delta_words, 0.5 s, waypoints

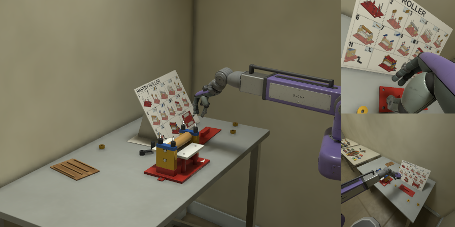R 142 777 2287, -11 99 -3, -58 -4 82, 28, tips 15 26 122, 24 69 123, 7 69 123, -8 31 79, -18 32 70. Base. Camera 1800, 0 32 95, 100 -1 0

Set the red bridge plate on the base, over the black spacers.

R right 45 down 85 away 145 tipaway 5 ccw 27 tipright 8 close 1t500499500i500500500m500500500r500500499l500500500 B500500500
